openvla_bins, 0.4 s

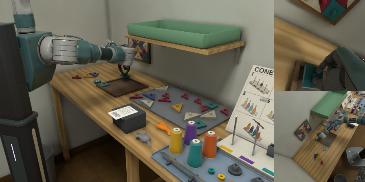R -83 -124 1593, 3 92 40, 96 -14 25, 1, tips 15 35 124, 16 59 125, 6 43 68, -10 41 60, -22 40 54. Base. Camera 558, -3 -92 -39

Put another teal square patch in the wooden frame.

128 136 131 129 124 122 2 128 128 128 128 128 128 128 128 128 128 128 128 128 128 128 128 128 128
